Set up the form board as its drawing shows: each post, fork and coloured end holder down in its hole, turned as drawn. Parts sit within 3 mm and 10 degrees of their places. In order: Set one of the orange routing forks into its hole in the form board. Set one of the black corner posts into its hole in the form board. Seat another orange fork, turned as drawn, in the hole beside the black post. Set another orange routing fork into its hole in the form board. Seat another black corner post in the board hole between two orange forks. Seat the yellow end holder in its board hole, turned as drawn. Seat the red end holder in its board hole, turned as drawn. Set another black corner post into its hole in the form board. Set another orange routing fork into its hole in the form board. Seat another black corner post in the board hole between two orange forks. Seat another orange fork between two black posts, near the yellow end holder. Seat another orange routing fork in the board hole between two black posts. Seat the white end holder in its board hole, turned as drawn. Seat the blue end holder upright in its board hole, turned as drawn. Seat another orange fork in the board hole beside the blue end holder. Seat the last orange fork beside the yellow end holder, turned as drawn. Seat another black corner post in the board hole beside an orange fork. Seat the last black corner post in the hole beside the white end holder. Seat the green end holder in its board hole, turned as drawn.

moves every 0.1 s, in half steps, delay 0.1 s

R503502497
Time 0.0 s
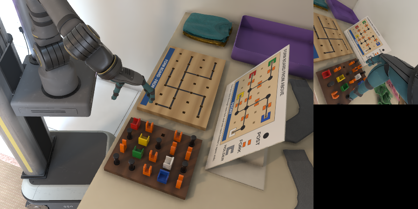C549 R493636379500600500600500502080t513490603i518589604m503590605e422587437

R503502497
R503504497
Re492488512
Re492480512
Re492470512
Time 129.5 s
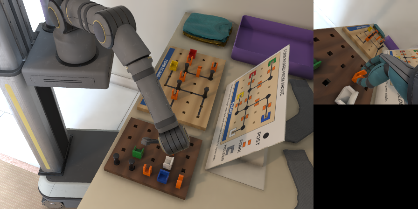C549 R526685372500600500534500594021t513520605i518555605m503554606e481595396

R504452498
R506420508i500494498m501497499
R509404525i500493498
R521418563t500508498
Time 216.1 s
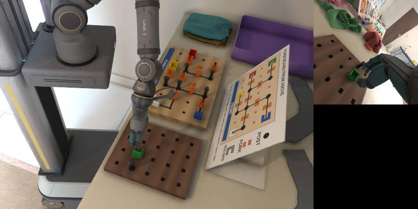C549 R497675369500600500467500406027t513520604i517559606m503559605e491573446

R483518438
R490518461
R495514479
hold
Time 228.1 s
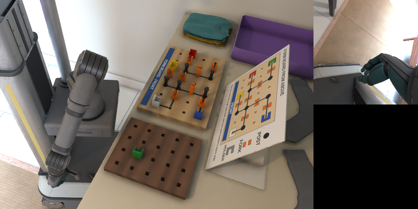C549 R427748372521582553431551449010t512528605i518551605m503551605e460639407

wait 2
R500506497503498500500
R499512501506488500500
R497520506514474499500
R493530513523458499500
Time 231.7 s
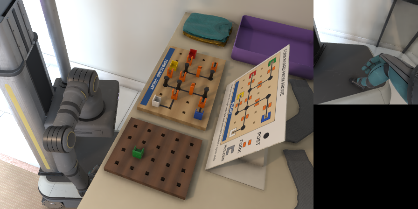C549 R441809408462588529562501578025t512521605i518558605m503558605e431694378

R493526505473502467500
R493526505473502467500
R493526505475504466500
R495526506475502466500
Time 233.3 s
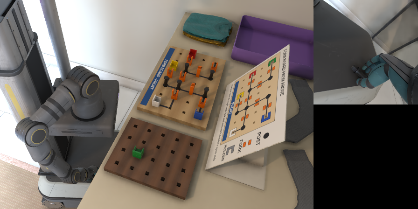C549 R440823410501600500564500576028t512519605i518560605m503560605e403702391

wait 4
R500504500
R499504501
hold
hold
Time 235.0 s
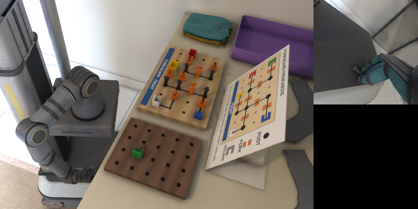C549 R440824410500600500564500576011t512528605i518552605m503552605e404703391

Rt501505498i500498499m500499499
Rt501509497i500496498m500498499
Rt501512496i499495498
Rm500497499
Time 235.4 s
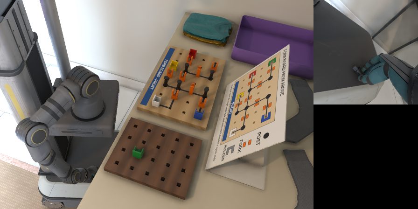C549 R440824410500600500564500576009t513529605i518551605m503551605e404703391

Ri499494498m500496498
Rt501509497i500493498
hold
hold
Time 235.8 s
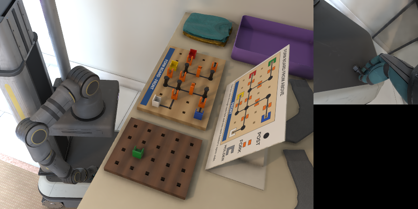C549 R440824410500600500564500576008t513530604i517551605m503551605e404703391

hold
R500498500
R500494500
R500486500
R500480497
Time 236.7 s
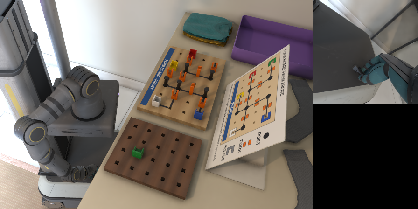C549 R440820410500600500564500576008t513530604i518551605m503551605e403699390

hold
R500488492
R501470484500498500500
R503446473500496500500
R504430463
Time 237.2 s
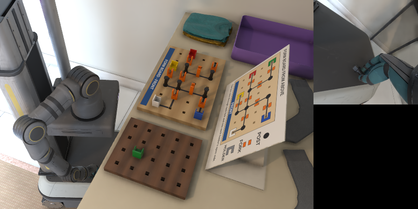C549 R440818409500600500564500577008t513530604i518551605m503551605e403697390

R505416450501494501500
R509406440501494501500
R512400432500494500500
R513398427500494500500
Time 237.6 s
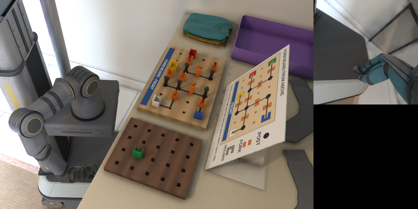C549 R440805402500600500562500578008t513530604i518551605m503551605e404685389

R513396425500494500500
R513396425500492500500
R513394427500492500500
R514392432
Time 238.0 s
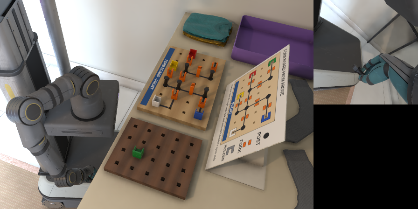C549 R442788390500600500559500581008t513530604i518551605m503551605e407671390

R513386439501494501500
R511384444501494501500
R510384454501492499500
R507386463501494499500t500509497
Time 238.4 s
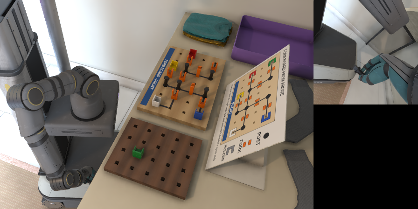C549 R444769380499600500556501583008t513530604i518551605m503551605e410659394

R505400474501494499500
R504418484
R502440491
R503458494500498500500
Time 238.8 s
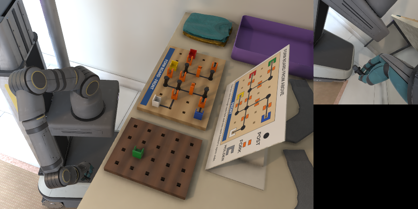C549 R445751376500600500553500585008t512530604i518550605m503551605e413649400

R501476496
hold
hold
hold
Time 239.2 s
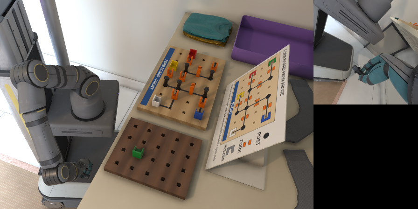C549 R445745375500600500552500585008t512530604i518550605m503551605e414646403

hold
hold
hold
R501504496
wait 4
R501498499
R501492499e505480507
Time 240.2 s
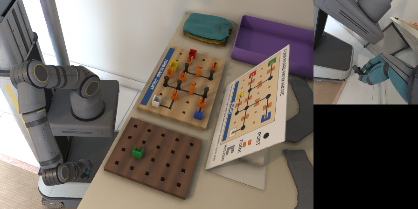C549 R445745375500600500552500585008t512530604i518550605m503551605e414646402

R501480499e505468507
R501470499e503458506
R503460497e500448506
R503450497e500440508
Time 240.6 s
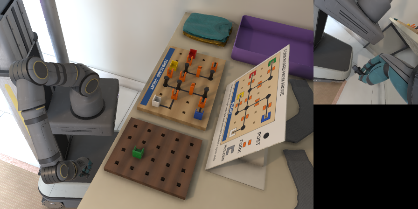C549 R445741375500600500552500585008t512530604i518550605m503551605e415643402

R503442497e502434510
R501436499e503430514
R501438499e503430514
R500442497e503434511
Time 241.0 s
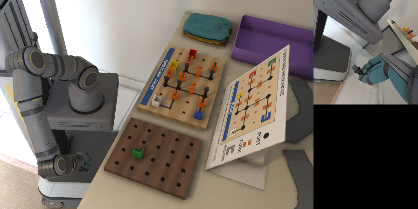C549 R445731375500600500552500585008t512530604i518550605m503551605e415634403

R500446497e502438510
R500452497e502440507
R501450499e500438508
R503448497e502436507
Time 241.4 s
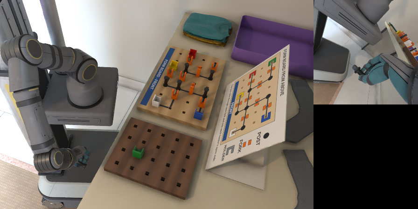C549 R445722375500600500552500585008t512530604i518550605m503551605e415624403

R503448497e502436507
R503448497e500436508
R501450499e500438508
R500446497e502436510
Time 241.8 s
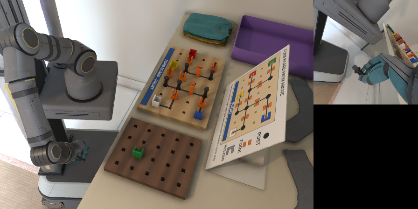C549 R445713375500600500552500585008t512530604i518550605m503551605e415615403

R500448497i499493497e502436510
R501448496e500438508
R503448497e500438508
R503450497e500438508
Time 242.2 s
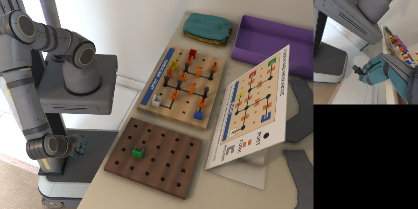C549 R445704375500600500552500585008t512529604i517550605m503551605e415606403

R501448499e502436510
R501450499e502438507
R501446499e502434510
R501446496e502434510
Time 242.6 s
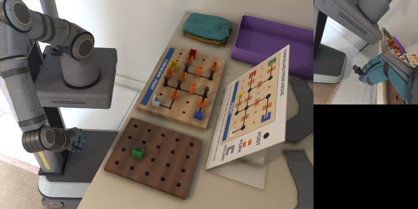C549 R445695375500600500552500585008t512529604i517550605m503551605e415597403

R501448496e502436510
R501450496e500438508
R503448497e502436510
R503448497e502436510
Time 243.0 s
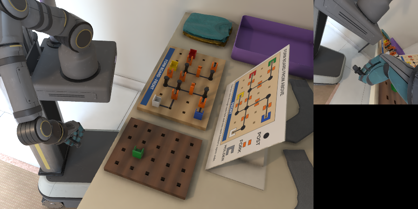C549 R445686375500600500552500585008t512529604i517550605m503551605e415588403

R503450497e502436510
R501450499e502436510
R500452497e500438508
R501456496e500440506
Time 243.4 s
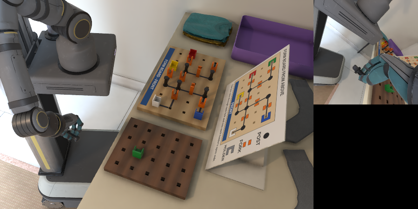C549 R445677375500600500552500585008t512529604i517550605m503551605e415579403

R501466496e497448503
R503476497e499460504
R503486497
hold
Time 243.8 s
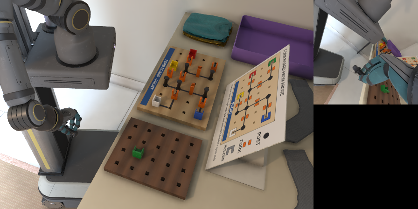C549 R445671375500600500552500585008t512529604i517550605m503551605e415572402

hold
hold
hold
R527502500500504500500
R554502506500510500500
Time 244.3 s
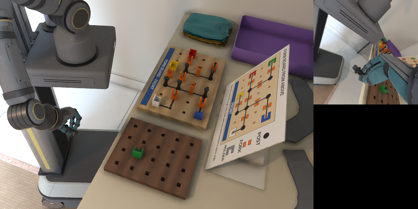C549 R445670375500600500552500585008t512529604i517550605m503551605e415571402

R591502511500514500500
R614502515501516501500
R631502518500516500500
R638502519501516499500
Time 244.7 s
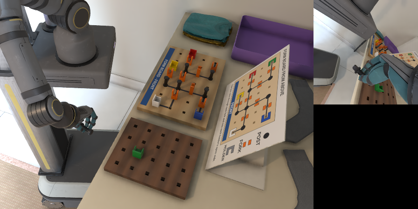C549 R459670377499600500559500581008t512529604i517550605m503551605e418570401

R639502520501516499500
R639502520501516499500
R639502520500516500500
R639504520499516499500
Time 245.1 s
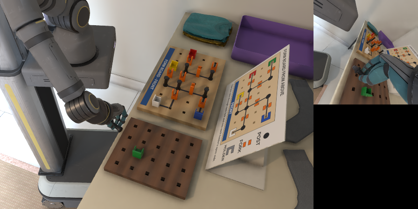C549 R481670381499600500566500576008t512529604i517550605m503551605e426571397

R638512519499516499500
R631524518500516497500
R602554513501516499500
R570578507501514499500
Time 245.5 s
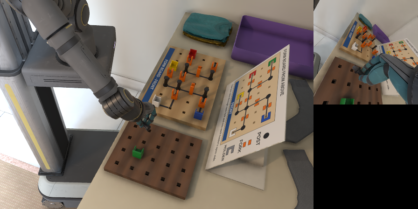C549 R503672384499600500572500569008t512529604i517550605m503551605e437573393

R535586503500512500500
R514576499
R504556498499504499500
R501538499
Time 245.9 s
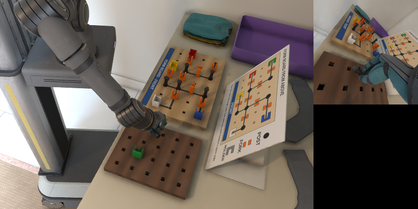C549 R510685385499600501576500565008t512529604i517550605m503551605e443582387

R500522497
R501512496
hold
hold
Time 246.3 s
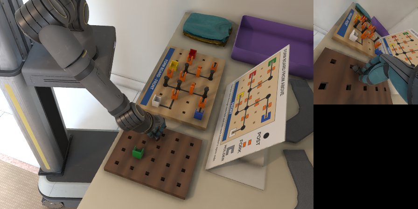C549 R510688385500600500576500564008t512529604i517550605m503551605e443585385

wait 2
R501506499
R501512499
R501514499
R503514497
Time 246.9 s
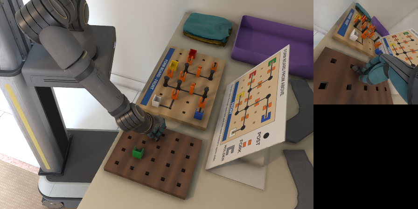C549 R510689385500600500576500564008t512529604i517550605m503551605e443586385

R503512497
R503512497
R501510499
R501508499
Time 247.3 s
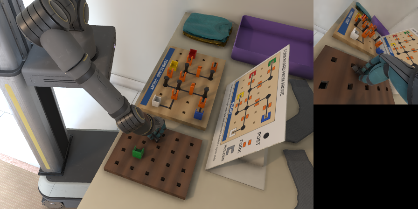C549 R510691385500600500576500564008t512529604i517550605m503551605e444587384

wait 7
Rt500508498i500495499m500497499
R500502497t500503500i500498500m500499500
Rt500499500i500501500m500501500
Rt500499500m500501500
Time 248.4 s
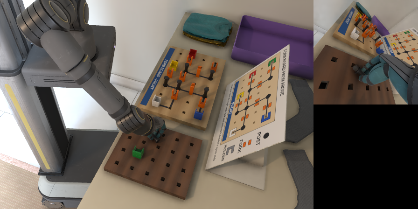C549 R510691385500600500576500564009t512529605i517550605m503551605e444587384

Rt500498500i500502500m500502500
Rt500498500i500502500m500503500
Rt500494500i500505500m500505500
Rt501492500i500507500m500507500
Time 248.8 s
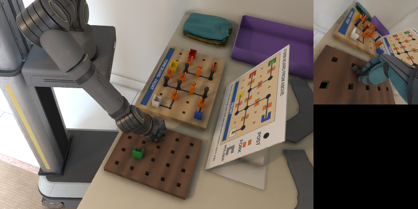C549 R510691385500600500576500564013t511527605i517552605m503553605e444587384

hold
hold
hold
hold
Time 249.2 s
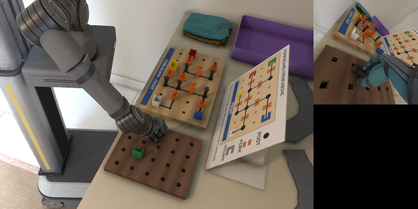C549 R510691385500600500576500564027t512519605i517559605m503560605e444587384

hold
Ri501500500
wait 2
R504502496506500505500
R505500494516500515500
R508498491526500524500
R510498490532498530500
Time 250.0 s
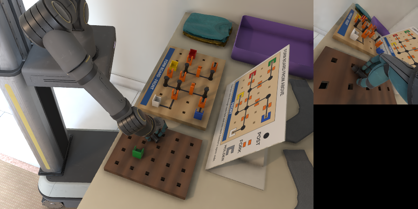C549 R510691385496600505576500564028t512519605i518559605m503560605e445587384

R508500488534498531500
R510502490534498531500
R508502488537500531500
R508504488537500531500
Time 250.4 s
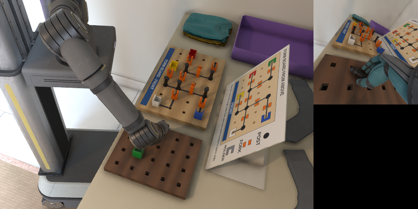C549 R510690384479595524576501565028t512519605i518559605m503560605e454593383

R508504488537498531500
R508506491534498531500
R507508493529498527500
R505510494519500518500
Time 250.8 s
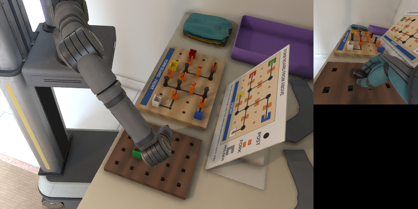C549 R511690383463583542575500566028t512519605i518559605m503560605e463604382

R504512496
R503512494
R501510496
hold
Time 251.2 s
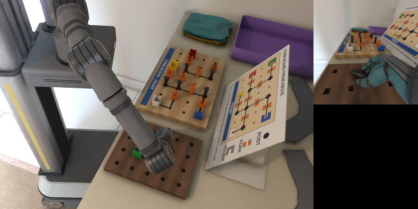C549 R511691383459578547575500566028t512519605i518559605m503560605e466611383

hold
Rt500507499i500495500m500495500
hold
Rt500506500
Rt500504500i500495500m500495500
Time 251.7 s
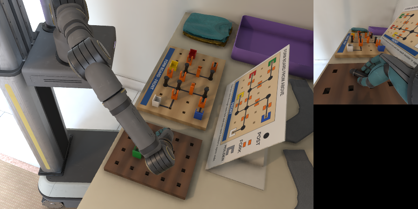C549 R511691383459578547575500566019t512524604i518555605m503556605e466611383

Rt500503500i500495500m500495500
Rt500504500i500495500
Rt500504500i500495500m500495500
R503506497t500504500i500495500m500496500
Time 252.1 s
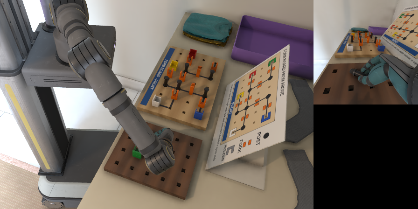C549 R511691383459578547575500566011t513528604i518550605m503552605e466611383

R503504497t500499500i500498500m500495500
R501488496t500503499i499498499m500500499
R501468496500498500500t501508497i499496498m500499499
R501444496499498499500t501511497i499496498
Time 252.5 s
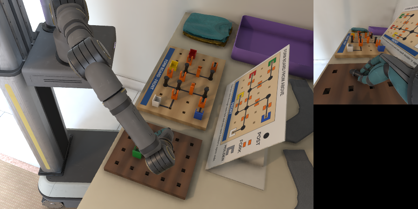C549 R511690383459578547575500566009t513527605i518548605m503550605e466611383

R503428497494494495500t501508498i500497499
R501432499488490489500t500506498m500498499
R500444500484486482500t500505499i500497499m500497499
R500458500481484480500
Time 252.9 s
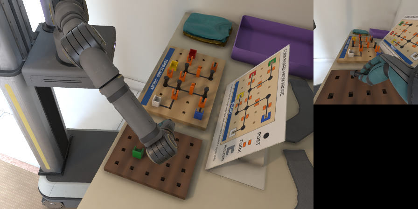C549 R511679383460582542573500569006t513530604i518547605m503551605e464601383

R500464500479482478500
R502466504479482478500
R502466507481482477500
R503470514482482475500
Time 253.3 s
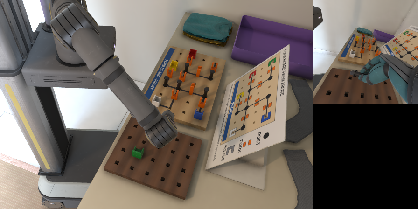C549 R511673384467590528566500575006t513530604i518547605m503551605e460590386

R506474520482482475500
R508480524481482474500
R510484528481482474500
R508488529483482474500
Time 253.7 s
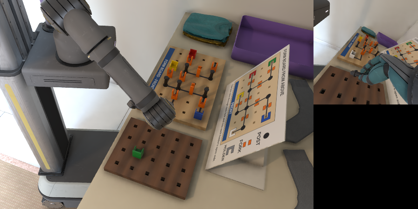C549 R512668387479597515558500582006t513530604i518547605m503551605e456582389

R510490531485482472500
R510494531485482472500
R511498532485482472500
R510500534486482471500
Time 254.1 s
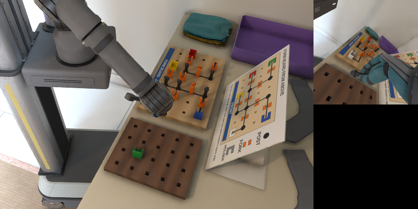C549 R514666392493600504549500587006t513530604i518547605m503551605e452575392

R510502534488482472500
R508502532489482471500t499506498i500497499m500496499
R510504534489482471500
R511504532489482471500
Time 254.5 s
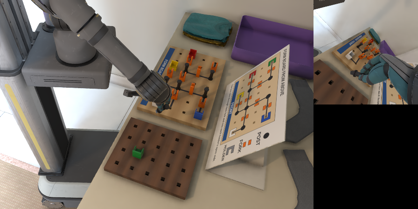C549 R516666397509599496540500592006t513530604i518547605m503551605e448572394

R511504532489482471500
R510502531490482469500
R508504532490482469500
R510504531492482468500
